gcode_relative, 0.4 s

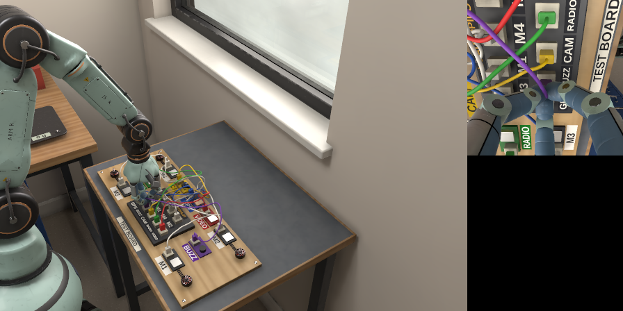R 289 -85 70, 0 0 -100, -64 77 0, 0, tips 0 -5 147, 8 4 147, -6 3 147. Base. Camera -310 -828 934, 64 46 -61, 59 -81 0

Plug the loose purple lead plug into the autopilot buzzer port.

G91 G1 X0.5 Y0.6 Z2.9 A0.0 B0.0 C0.0 S5.8
M100 (thumb) 0.0 -8.0 3.1
M100 (index) 7.6 4.9 5.0
M100 (middle) -7.9 5.0 5.6
